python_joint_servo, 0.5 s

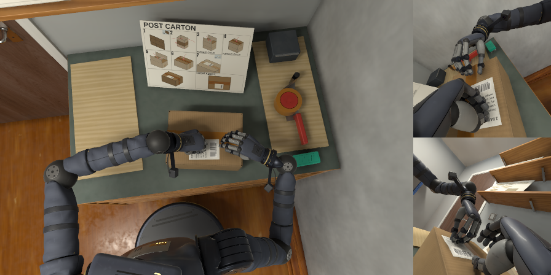R joints -20 30 37 114 124 -70 -63, 385 -308 976, 43 71 -56, 41 39 82, 27, tips 15 25 124, 21 66 125, 4 67 125, -13 67 122, -27 70 110. L joints 81 2 -85 91 83 -57 2, 401 -201 954, -5 -1 -100, -5 100 -1, 0, tips 15 -40 123, 21 -54 124, 4 -56 124, -12 -57 122, -27 -59 109. Torso joints 673. Base. Camera 199 -186 2034, 22 -6 -97, -24 -97 0
right.servo_j([-0.351, 0.528, 0.639, 1.997, 2.164, -1.220, -1.095])
right.gripper.move(0.027)
right.move_thumb(0.015, 0.025, 0.124)
right.move_index(0.021, 0.066, 0.125)
right.move_middle(0.004, 0.067, 0.125)
right.move_ring(-0.013, 0.067, 0.122)
right.move_little(-0.027, 0.070, 0.110)
left.servo_j([1.416, 0.027, -1.487, 1.594, 1.442, -0.996, 0.041])
left.gripper.move(0.000)
left.move_thumb(0.015, -0.040, 0.123)
left.move_index(0.021, -0.054, 0.124)
left.move_middle(0.004, -0.056, 0.124)
left.move_ring(-0.012, -0.057, 0.122)
left.move_little(-0.027, -0.059, 0.109)
torso.move(0.673)
base.move(0.000, 0.000, 0.000)

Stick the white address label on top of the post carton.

right.servo_j([-0.355, 0.550, 0.717, 1.878, 2.224, -1.336, -1.147])
right.gripper.move(0.025)
right.move_thumb(0.015, 0.027, 0.124)
left.servo_j([1.405, 0.028, -1.496, 1.589, 1.438, -0.992, 0.035])
left.move_thumb(0.016, -0.045, 0.122)
left.move_index(0.021, -0.053, 0.124)
left.move_middle(0.004, -0.055, 0.125)
